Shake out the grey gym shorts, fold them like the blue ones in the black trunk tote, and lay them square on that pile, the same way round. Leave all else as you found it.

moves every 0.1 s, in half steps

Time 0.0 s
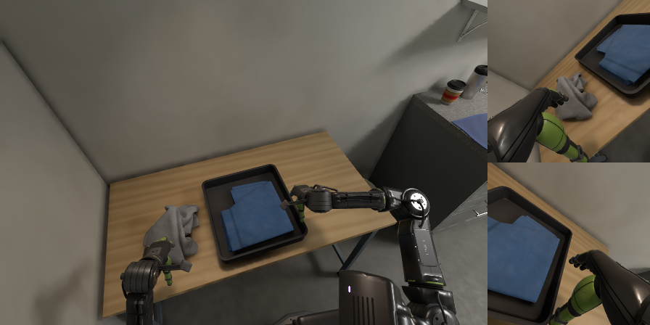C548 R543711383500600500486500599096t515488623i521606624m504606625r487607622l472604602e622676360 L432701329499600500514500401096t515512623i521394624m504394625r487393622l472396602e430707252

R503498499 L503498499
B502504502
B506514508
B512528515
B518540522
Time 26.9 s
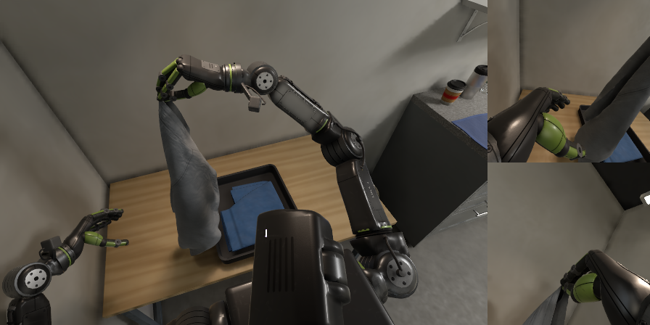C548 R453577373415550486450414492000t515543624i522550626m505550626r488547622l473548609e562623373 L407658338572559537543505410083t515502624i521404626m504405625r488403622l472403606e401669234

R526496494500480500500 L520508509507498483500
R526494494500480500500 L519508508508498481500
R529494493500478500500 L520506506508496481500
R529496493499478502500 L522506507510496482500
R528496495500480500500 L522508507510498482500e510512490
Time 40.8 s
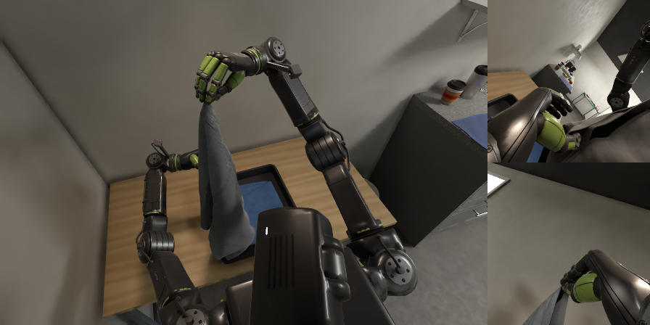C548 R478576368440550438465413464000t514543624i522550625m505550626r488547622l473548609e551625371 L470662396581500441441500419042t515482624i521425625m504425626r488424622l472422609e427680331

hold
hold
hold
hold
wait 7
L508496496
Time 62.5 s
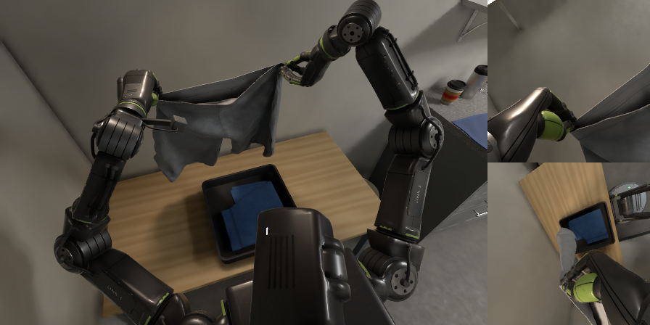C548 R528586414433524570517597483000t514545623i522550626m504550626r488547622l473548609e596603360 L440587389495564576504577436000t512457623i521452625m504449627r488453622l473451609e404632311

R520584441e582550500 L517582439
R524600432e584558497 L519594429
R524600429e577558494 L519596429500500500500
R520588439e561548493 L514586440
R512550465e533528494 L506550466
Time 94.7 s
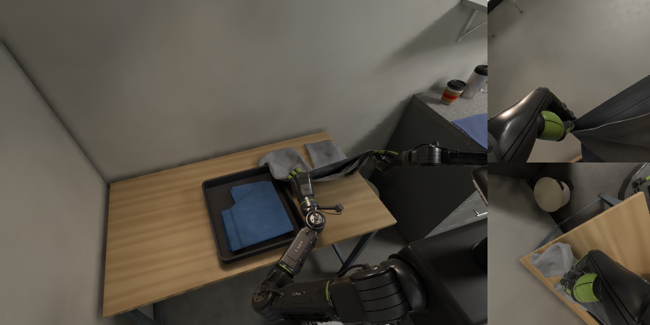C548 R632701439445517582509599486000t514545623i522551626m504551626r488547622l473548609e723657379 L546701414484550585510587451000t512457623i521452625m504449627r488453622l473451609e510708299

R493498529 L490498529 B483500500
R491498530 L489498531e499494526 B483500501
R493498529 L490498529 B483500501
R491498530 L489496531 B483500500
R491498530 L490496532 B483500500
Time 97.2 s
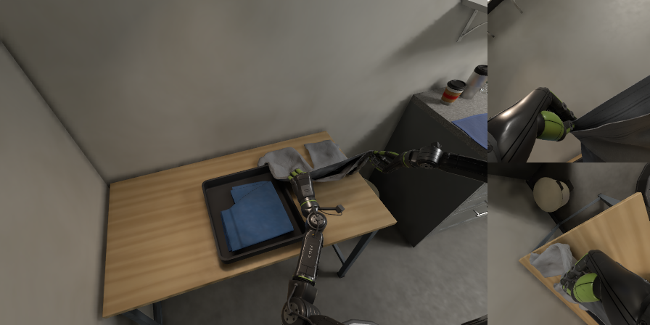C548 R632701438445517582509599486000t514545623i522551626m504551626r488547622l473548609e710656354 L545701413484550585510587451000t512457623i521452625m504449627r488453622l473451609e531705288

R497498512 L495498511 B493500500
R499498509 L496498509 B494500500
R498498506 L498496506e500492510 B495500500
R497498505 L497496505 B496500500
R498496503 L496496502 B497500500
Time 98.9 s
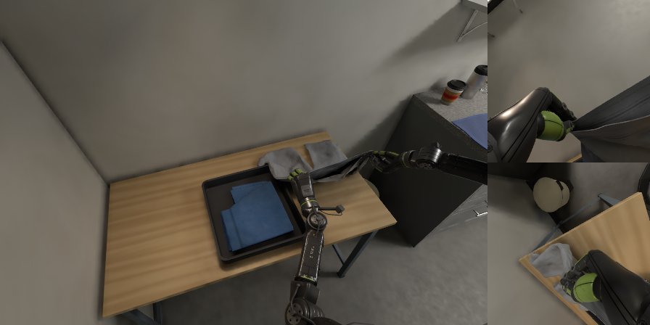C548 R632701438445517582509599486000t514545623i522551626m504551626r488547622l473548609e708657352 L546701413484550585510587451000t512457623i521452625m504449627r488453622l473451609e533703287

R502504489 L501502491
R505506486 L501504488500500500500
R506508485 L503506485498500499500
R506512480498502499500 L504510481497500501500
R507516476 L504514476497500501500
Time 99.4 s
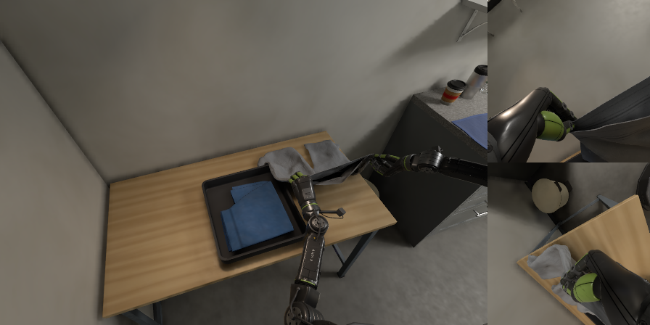C548 R633704435445518582509598485000t514545623i522551626m504551626r488547622l473548609e711658351 L546703410484551584510586450000t512457623i521452625m504449627r488453622l473451609e532705284

R507520471 L506518473496500499500
R509520470498500499500 L506518470
R510522468 L507520468497500501500
R511524466498502499500 L507520468496500499500
R511524466498502499500 L507520468
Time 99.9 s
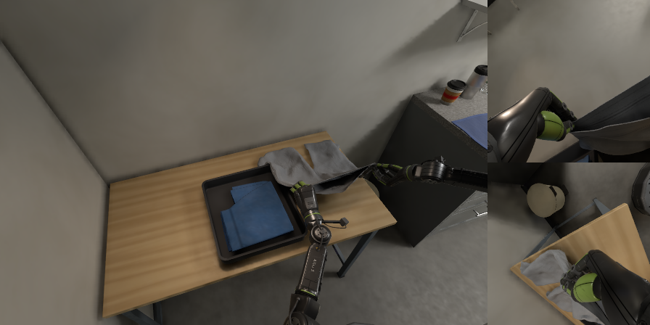C548 R635711427446519582510598484000t514545623i522551626m504551626r488547622l473548609e715660349 L548710403484554583510584447000t512457623i521452625m504449627r488453622l473451609e531707278

R510522468498502499500 L507520468496500499500e492504480
R511522466 L507520468e491502482
R509522465498500499500 L505518467496500499500
R511524466497502498500 L506518466
R511524466 L506518466496500499500
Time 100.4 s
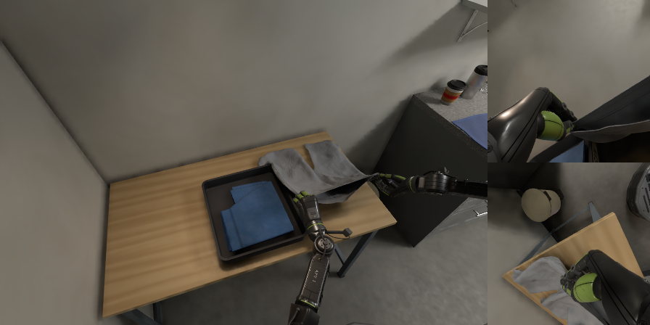C548 R638718418447522582511598482000t514545623i522551626m504551626r488547622l473548609e720663346 L551716394485557581511582444000t512457623i521452625m504449627r488453622l473451609e529709272

R511524466 L507520468496498499500
R511522466498500499500 L507518468496498499500
R511524466 L506518466496500499500
R510522468498502499500 L506516466
R509524465 L505516467497500501500
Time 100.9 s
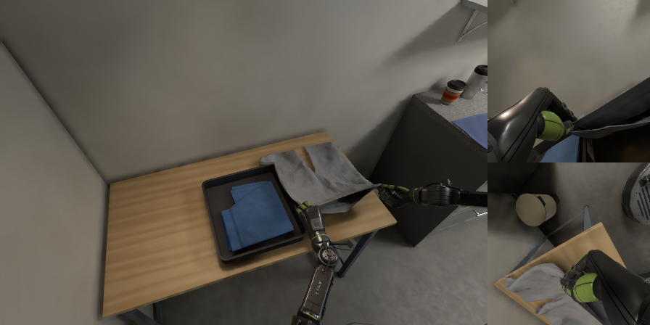C548 R641725410448523582512597480000t514545623i522551626m504551626r488547622l473548609e723666343 L553721386485560578511580441000t512457623i521452625m504449627r488453622l473451609e528711265

R511522466498502499500 L505518467496500499500
R511522466497502498500 L508518467494500498500e491498482
R511522466 L508516467494500498500
R511522466498500499500 L506516466493500500500
R511522466498500499500 L506516466493498500500
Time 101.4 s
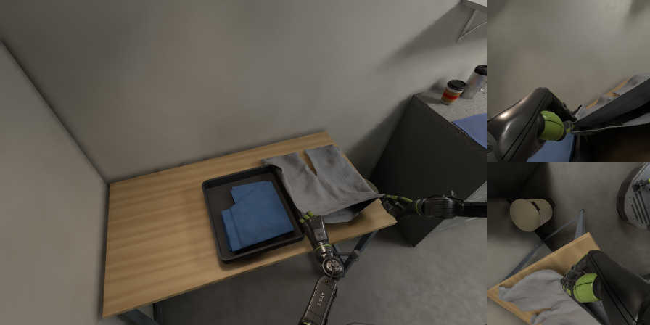C548 R643731401449525582513597478000t514545623i522551626m504551626r488547622l473548609e726670341 L556727377486564575512576437000t512457623i521452625m504449627r488453622l473451609e527711259

R509522465 L506514466496498499500
R511524466497500498500 L508516464494500498500
R511522466 L506514466494500498500
R511522466 L508514467493500500500
R510524463498502499500 L506516466494500501500
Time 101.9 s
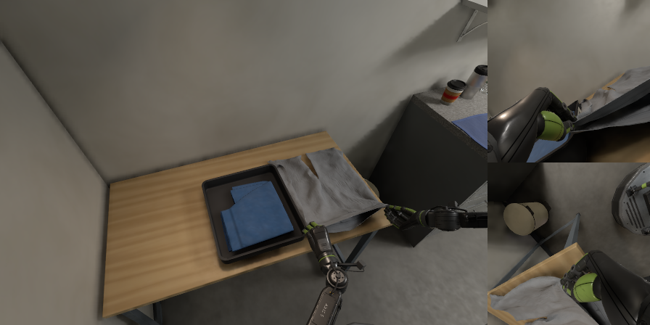C548 R645738392449527581514596477000t514545623i522551626m504551626r488547622l473548609e729673338 L558732369486569571513573433000t512457623i521452625m504448627r488453622l473451609e526712253

R510524463497502498500 L508516464494500498500e492494483
R509522465 L508514464494500498500
R510520468499500497500 L508512467494500501500
R509518470 L506512470496498499500
R508516474498500499500 L505510475496498499500
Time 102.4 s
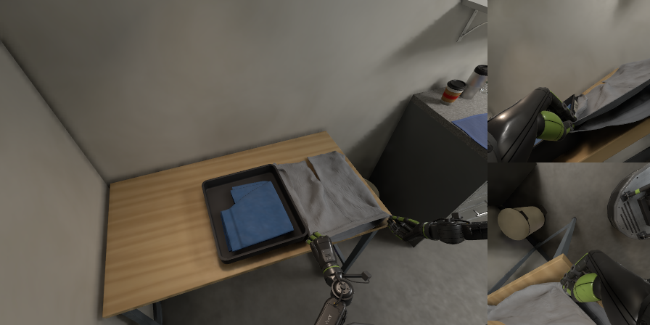C548 R648744383449529581516596475000t514545623i522551626m504551626r488547622l473548609e731676335 L560736360487572568514569429000t512457623i521452625m504448627r488453622l473451609e525711248

R507514478 L506506477496500499500
R507510483 L504506481
R505508486498500499500 L501504484497500501500
R502504489 L500502490
R502502494 L500500493
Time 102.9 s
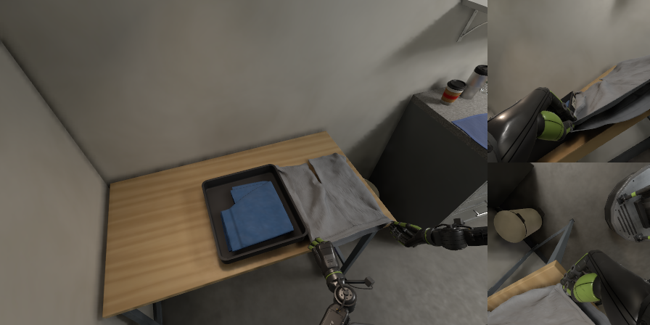C548 R649747379449531581516595474000t514545623i522551626m504551626r488547622l473548609e732677334 L562738356487574566514567427000t512457623i521452625m504448627r488453622l473451609e525711245

R502500497
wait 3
L498498499
hold
R500496500 L498496499
R501494503 L499494502
R499490504 L497490505
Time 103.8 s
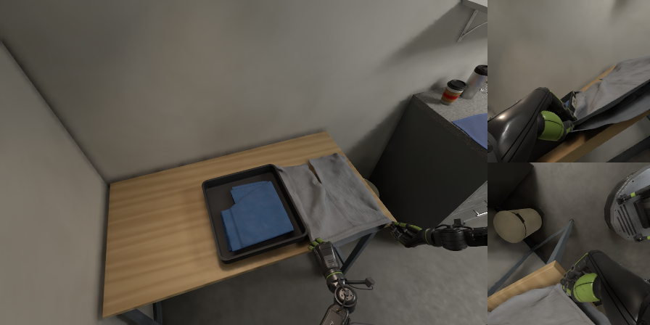C548 R649747379449531581516595474000t514545623i522551626m504551626r488547622l473548609e732677334 L562738355487574566514567427000t512457623i521452625m504448627r488453622l473451609e525711245

R500486507 L496486507
R499480509502500501500 L494480508
R498476511 L495476511503500499500
R497472515 L495472514
R496466519502502501500 L494470515503500499500
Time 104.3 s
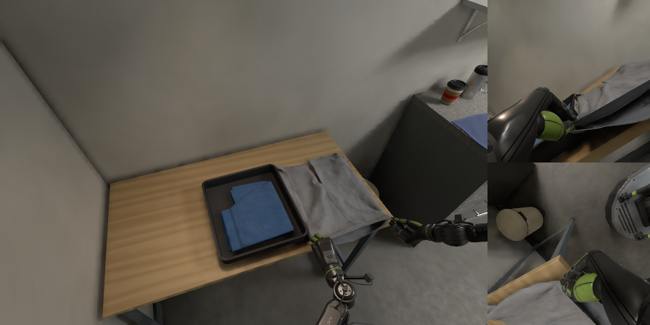C548 R648742382449530581516595475000t514545623i522551626m504551626r488547622l473548609e732675334 L561733358487573567514568428000t512457623i521452625m504448627r488453622l473451609e524710247

R496462519 L492464519503500502500e490490522
R497458522503500499500 L493460522503500502500e489488524
R496454524504500501500 L491456523504500501500e490488525
R495448525 L490452525504500501500
R495446525502502501500 L490450525504500501500
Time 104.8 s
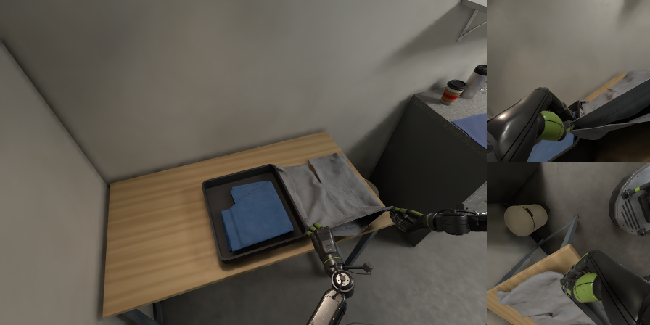C548 R647731388449528581515596477000t514545623i522551626m504551626r488547622l473548609e732670336 L559723364487571569513570430000t512457623i521452625m504448627r488453622l473451609e522707253

R495446525502502501500 L491450523504500501500
R495446525503500502500 L491448523504500501500
R495444525503500502500e499470509 L491448523504500501500
R495442525 L491448523504500501500
R496444524503500502500 L493448522506498502500
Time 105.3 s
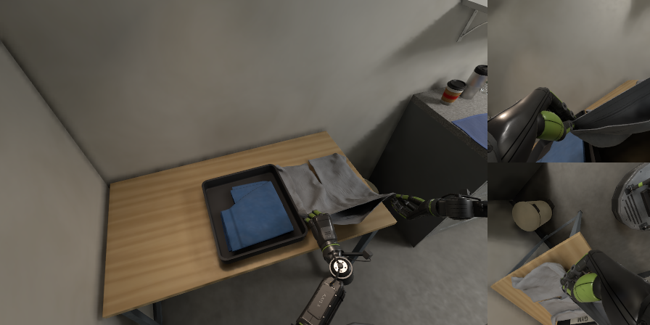C548 R645717395449525582513597478000t514545623i522551626m504551626r488547622l473548609e731663338 L557711371487569572513573433000t512457623i521452625m504448627r488453622l473451609e520705259

R494444523 L491446520
R495444521504502501500 L491446520504500501500e490478529
R495442521 L491444520504500501500
R495444521502500501500 L492446519504500501500
R495442521503500502500 L493446517506500502500
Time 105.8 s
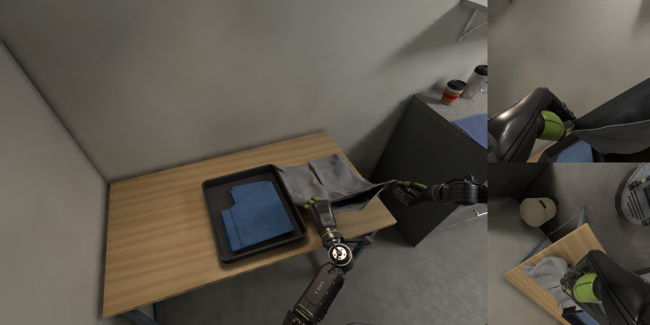C548 R643703400449523583512597481000t514545623i522551626m504551626r488547622l473548609e731658340 L555697377486566574513575436000t512457623i521452625m504449627r488453622l473451609e518701266

R496440519 L492446516
R498442518503502502500 L492444516504500501500
R496440517505502503500 L493444514506500502500
R496440517 L491444513e493476524
R495440514503500502500 L491442513504500501500e492472526
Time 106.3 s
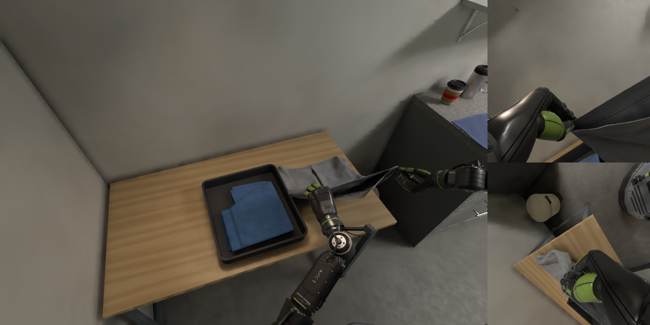C548 R642690405449519584510598483000t514545623i522551626m504551626r488547622l473548609e729653341 L554685381486563577512578438000t512457623i521452625m504449627r488453622l473451609e517696273

R495440514505500503500 L489442512506500502500e493474524
R495440514506502502500 L490444510506498502500e496478524
R495438514506502502500 L490442510
R497438512 L490440510504500501500
R495438511503502502500 L490440510506500502500
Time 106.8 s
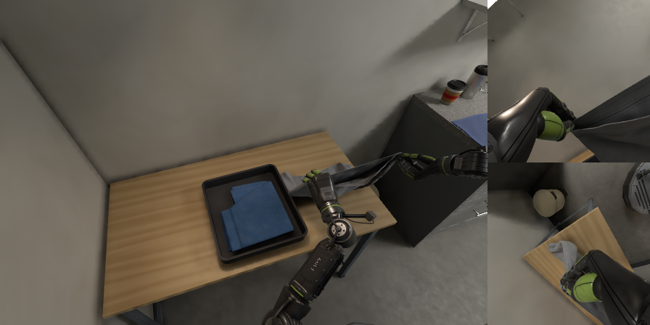C548 R640674409449515584508599487000t514545623i522551626m504551626r488547622l473548609e727648342 L552670385485560579512580441000t512457623i521452625m504449627r488453622l473451609e515690279

R495438511505502503500 L492442509506500502500
R495438511 L490442510
R495440511503500502500 L490442510504500501500
R494436513505500503500 L490440510506498502500
R494438513505502503500 L489442512506498502500
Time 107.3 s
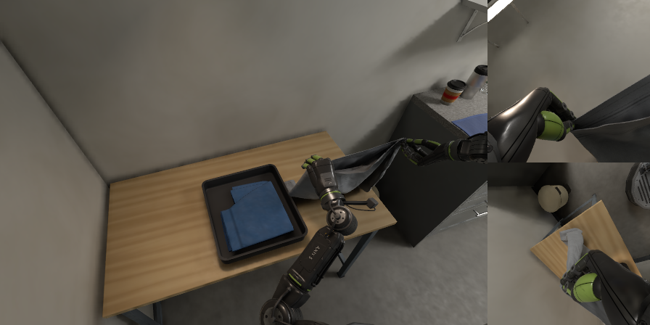C548 R638658413449511585506599490000t514545623i522551626m504551626r488547622l473548609e724643344 L550655389485556581511583445000t512457623i521452625m504449627r488453622l473451609e515684284

R494438513505502503500e484472506 L489442512506500502500e498468521
R493440514505500503500 L489442512
R493440514505500503500 L488444514504500501500
R493442514505502503500 L488444514506500502500
R493442517506502502500 L489444517
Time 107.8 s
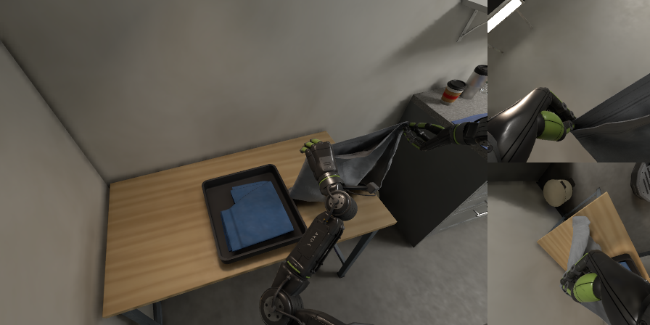C548 R636644417449507586503600494000t514545623i522551626m504551626r488547622l473548609e720636346 L548642393484553583510585448000t512457623i521452625m504449627r488453622l473451609e515677289

R492442519506502502500 L488444518504498501500
R491442520505502503500 L486444517504498501500
R489440519505500503500 L486446517504500501500
R489442519505502503500 L486448517504500501500
R490446518505502503500i496472485 L486448517506500502500
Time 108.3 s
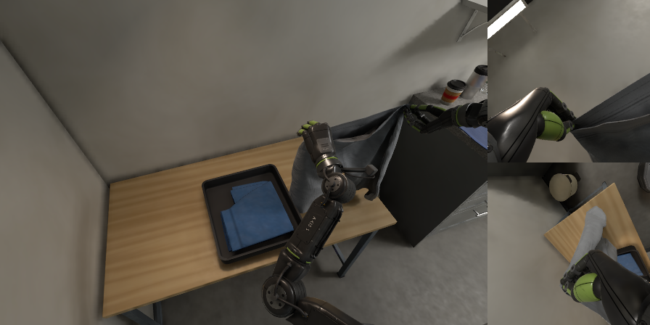C548 R632630423450503586502600498000t514546623i522551626m504551626r488547622l473548609e713631348 L544629399484551585510586450000t512457623i521452625m504449627r488453622l473451609e517670295

R490450518505502503500 L486450517e504468515
R492456516505500503500 L487456515
R493458514505500503500 L489462512503498502500
R495462514 L490466510
R497468512503502502500 L490468508504500501500
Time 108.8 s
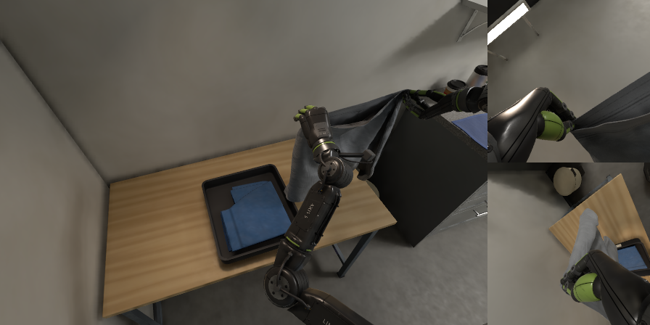C548 R630619428450499586500600501000t514546623i522551626m504552627r488547622l473548609e706627349 L541619404483549586510587452000t512457623i521452625m504449627r488453622l473451609e519663299

R496472509 L493472507
R498476506503502502500 L494478505
R499480504 L495482504
R501484503 L496486499
L497488498
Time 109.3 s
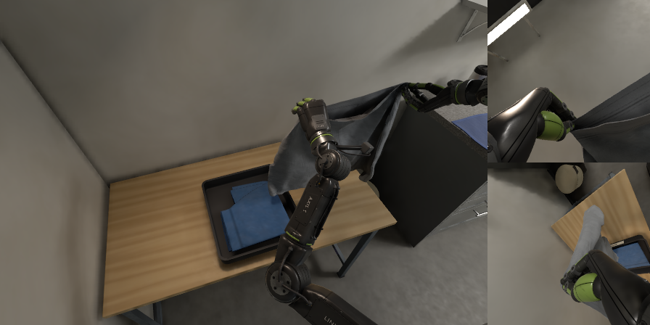C548 R628615430450498587499600502000t514546623i522551626m504552627r488547622l473548609e703625349 L540615406484548586510588453000t512457623i521452625m504449627r488453622l473451609e520661300

R504490498
hold
hold
R504494498502500501500
hold
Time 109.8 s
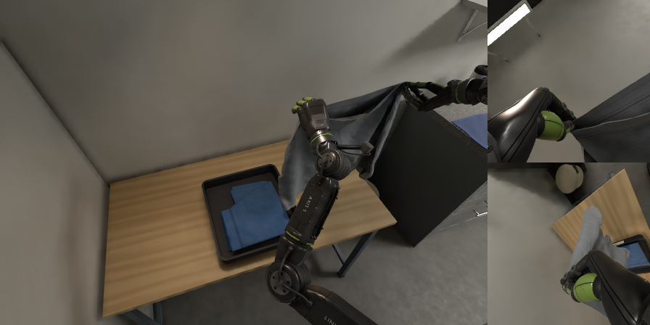C548 R628615430450497587499600502000t514546623i522551626m504552627r488547622l473548609e703625349 L540615406484548586510588453000t512457623i521452625m504449627r488453622l473451609e520660300

hold
B505501500
B513502500
R501496503 B521504500
B529506500
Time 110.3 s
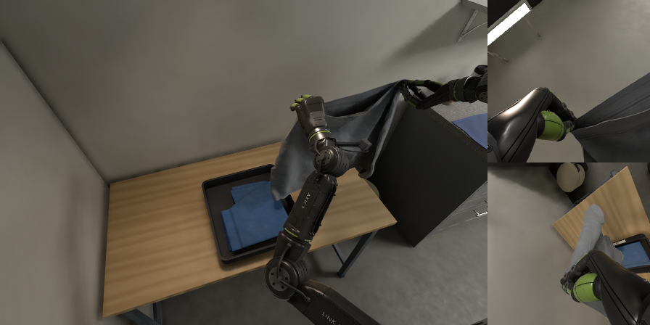C548 R627614434450497587498600503000t514546623i522551626m504552627r488547622l473548609e700625354 L539614409484548586509588453000t512457623i521452625m504449627r488453622l473451609e518660305

B536507499
B542508499
B546509499
B549510500
B551510500
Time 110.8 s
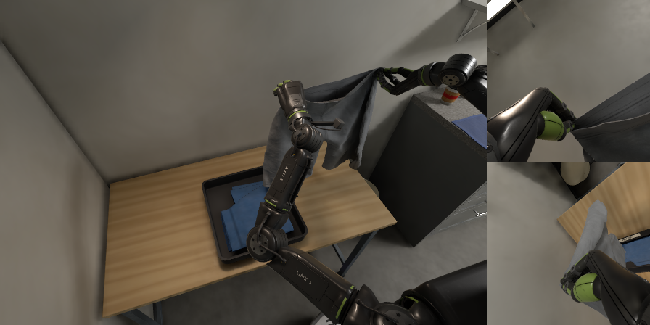C548 R616615456450497587499600502000t514546623i522551626m504552627r488547622l473548609e690625374 L528615432484548586509588453000t512457623i521452625m504449627r488453622l473451609e507660326

B551510499
B550509499
B546509499
B543508500
B537507500
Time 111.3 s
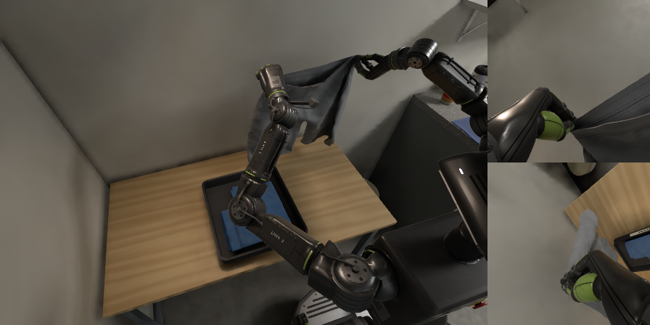C548 R604615480451498587499600502000t514546623i522551626m504552627r488547622l473548609e678625398 L516615456484548586509588453000t512457623i521452625m504449627r488453622l473451609e495660350

B531506500
B523505499
B515503499
B507501500
hold
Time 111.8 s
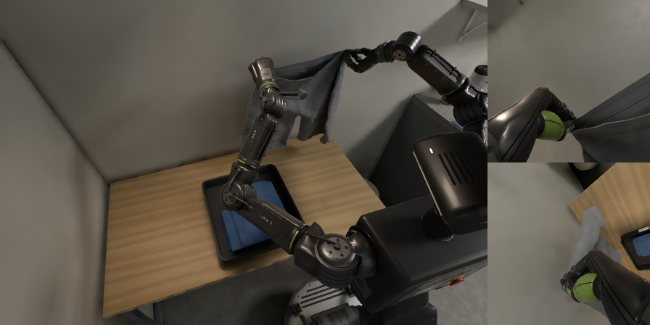C548 R599615490451498587499600502000t514546623i522551626m504552627r488547622l473548609e674625408 L511615466484548586509588453000t512457623i521452625m504449627r488453622l473451609e490660360

hold
hold
hold
hold
R500498500500500500500 L500500500500500500500
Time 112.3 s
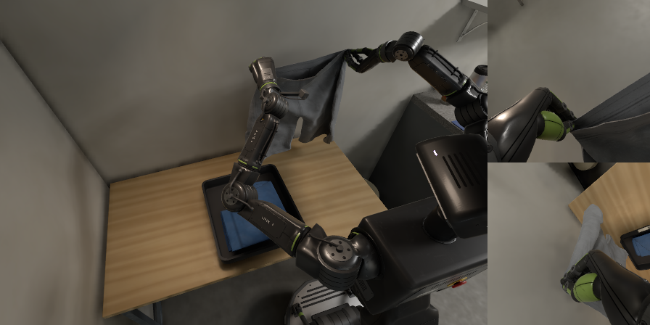C548 R599615490451497587499600502000t514546623i522551626m504552627r488547622l473548609e673625408 L511615466484548586509588453000t512457623i521452625m504449627r488453622l473451609e490660360

hold
hold
hold
hold
hold
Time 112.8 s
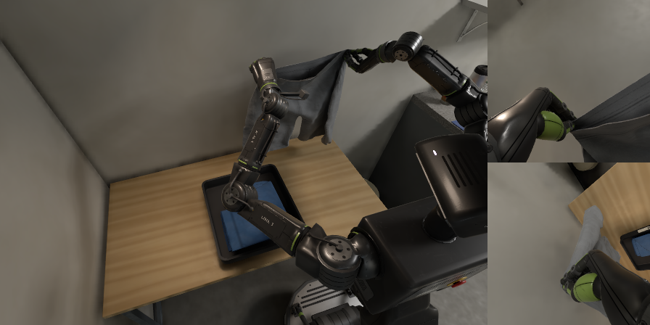C548 R599615490451498587499600502000t514546623i522551626m504551627r488547622l473548609e673625408 L512615466485548586509588453000t512457623i521452625m504449627r488453622l473451609e490661360

hold
hold
hold
hold
hold
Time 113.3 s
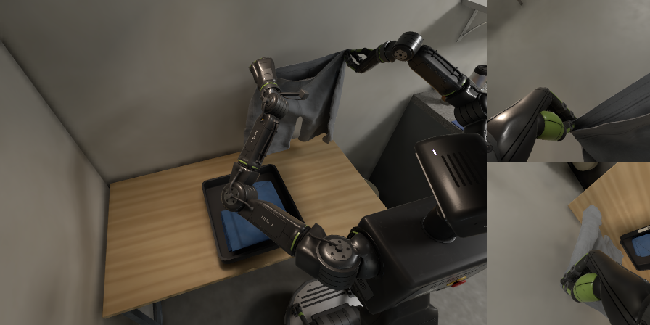C548 R599615490451498587499600502000t514546623i522551626m504551627r488547622l473548609e673625408 L511615466485548586509588453000t512457623i521452625m504449627r488453622l473451609e490661360

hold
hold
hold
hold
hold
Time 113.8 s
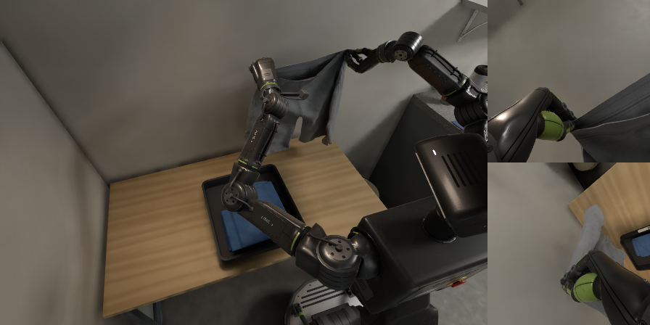C548 R599615490451498587499600502000t514546623i522551626m504551627r488547622l473548609e673625408 L511615466485548586509588453000t512457623i521452625m504449627r488453622l473451609e490661360

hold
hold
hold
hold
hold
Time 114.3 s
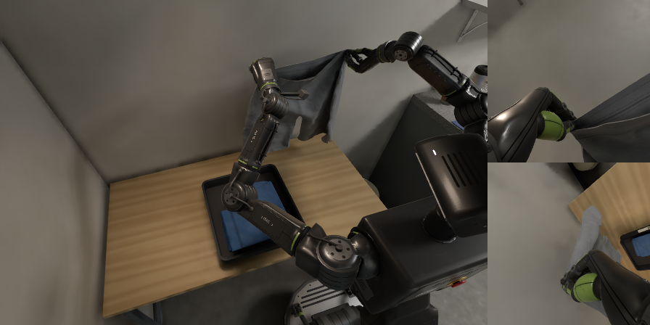C548 R599615490451498587499600502000t514546623i522551626m504551627r488547622l473548609e673625408 L511615466485548586509588453000t512457623i521452625m504449627r488453622l473451609e490661360

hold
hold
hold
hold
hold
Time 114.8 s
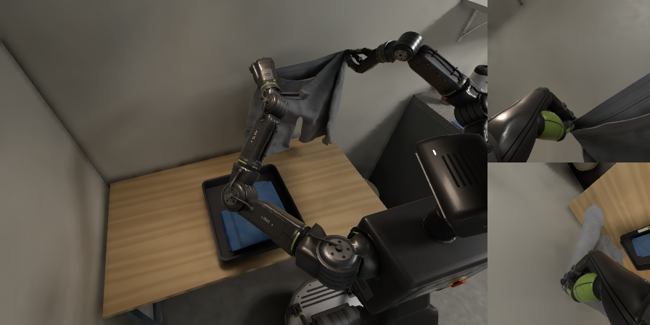C548 R599615490451498587499600502000t514546623i522551626m504551627r488547622l473548609e673625408 L511615466485548586509588453000t512457623i521452625m504449627r488453622l473451609e490661360

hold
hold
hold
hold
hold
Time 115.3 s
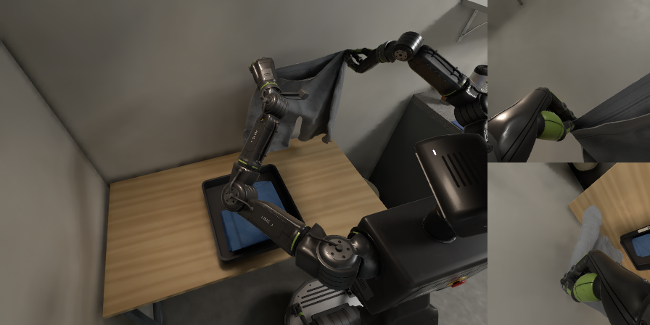C548 R599615490451498587499600502000t514546623i522551626m504551627r488547622l473548609e673625408 L511615466485548586509588453000t512457623i521452625m504449627r488453622l473451609e490661360

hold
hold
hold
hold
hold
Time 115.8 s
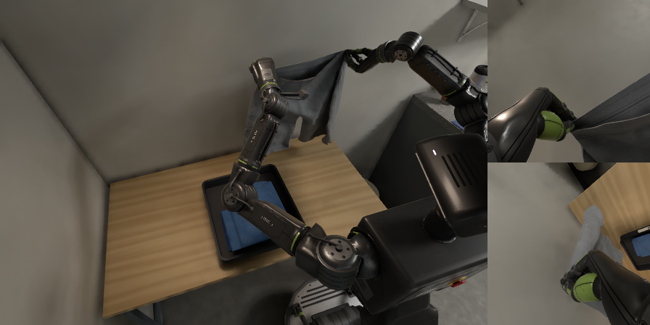C548 R599615490451498587499600502000t514546623i522551626m504551627r488547622l473548609e673625408 L511615466485548586509588453000t512457623i521452625m504449627r488453622l473451609e490661360

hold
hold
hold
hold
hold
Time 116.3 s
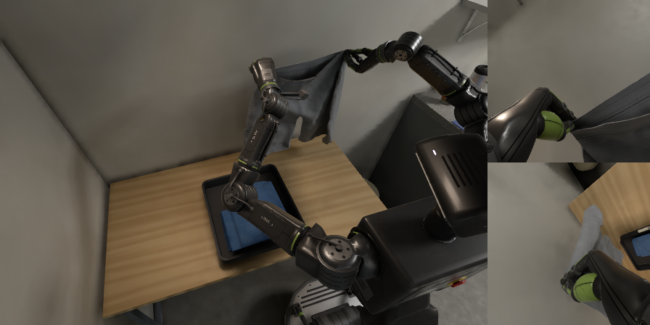C548 R599615490451498587499600502000t514546623i522551626m504551627r488547622l473548609e673625408 L511615466485548586509588453000t512457623i521452625m504449627r488453622l473451609e490661360

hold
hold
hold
R501496498 L498496496
R501498498 L498498496
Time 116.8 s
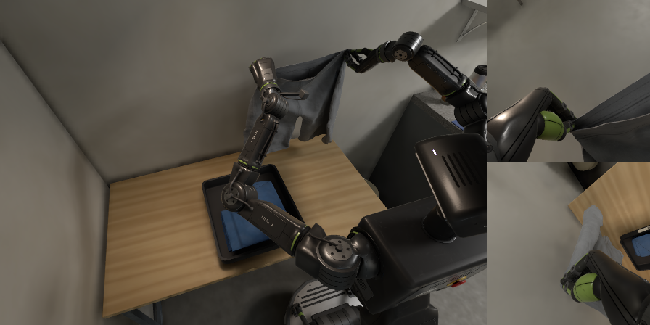C548 R599615490451498587499600502000t514546623i522551626m504551627r488547622l473548609e673625408 L511615466485548586509588453000t512457623i521452625m504449627r488453622l473451609e490661360

R500504500 L498502499
R500508500 L497506501
R499514502500502500500 L497514501
R498518503 L497518501
R498524503 L497524501
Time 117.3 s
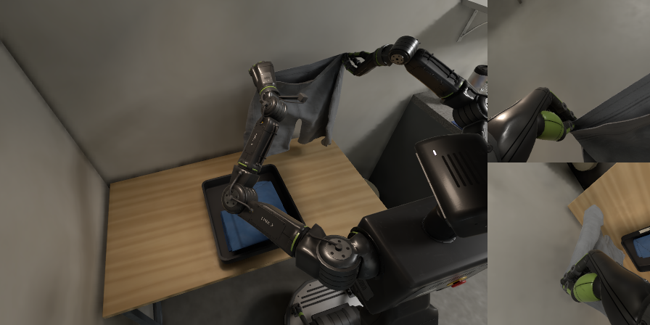C548 R599619491451498587499600502000t514546623i522551626m504551627r488547622l473548609e673627409 L511619467485548586509588453000t512457623i521452625m504449627r488453622l473451609e490663360

R498528503500502500500 L496526499
R499532502 L497532501502498501500
R499536502 L498534499
R500540500498502499500 L498540499
R498540499 L497540498
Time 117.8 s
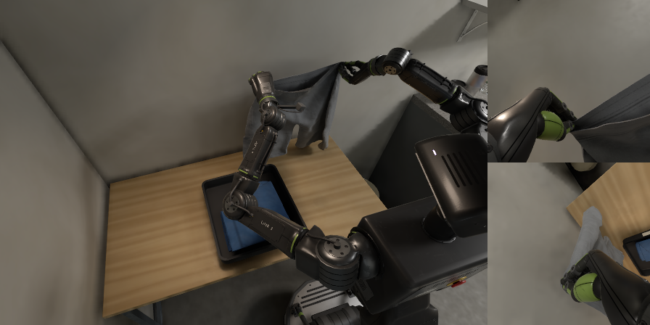C548 R598630492452499588500600501000t514546623i522551626m504551627r488547622l473548609e675632410 L511629467484548586509588453000t512457623i521452625m504449627r488453622l473451609e490670358

R498540499498502499500 L498540496
R499538497 L499536494e499524487
R503538492 L500536493e499524487
R506536487497500501500 L501534488502500501500e499524487
R507536483 L502534482e498526484
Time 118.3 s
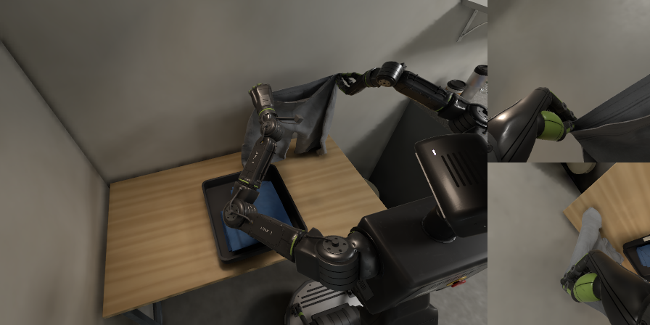C548 R598640491453501588501600500000t514546623i522551626m504551627r488547622l473548609e677637410 L510640467484548586509588453000t512457623i521452625m504449627r488453622l473451609e490678354

R507532478498498499500 L504530476e498526482
R509532472 L506530470e496526478
R511532466 L505530467e495526475
R511532462498500499500 L508530464e495526472
R513530460 L508530460e493526468
